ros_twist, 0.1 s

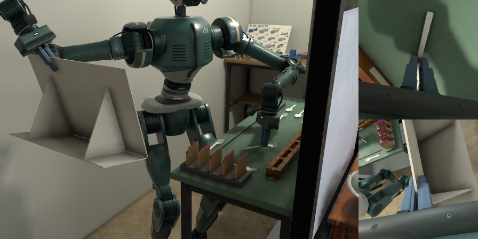R 259 -557 392, 37 46 -81, 48 -84 -26, 3. L 396 176 31, 5 -12 -99, -96 27 -8, 6. Base. Camera 1429 -716 623, -84 42 -34, 45 89 -1

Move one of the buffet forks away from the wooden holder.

right_twist: {linear: {x: 0.000, y: 0.000, z: 0.000}, angular: {x: 0.00, y: 0.00, z: 0.00}}
right_gripper: {position: 0.000}
left_twist: {linear: {x: 0.003, y: -0.004, z: -0.042}, angular: {x: 0.00, y: 0.00, z: 0.00}}
left_gripper: {position: 0.000}
cmd_vel: {linear: {x: 0.000, y: 0.000}, angular: {z: 0.00}}
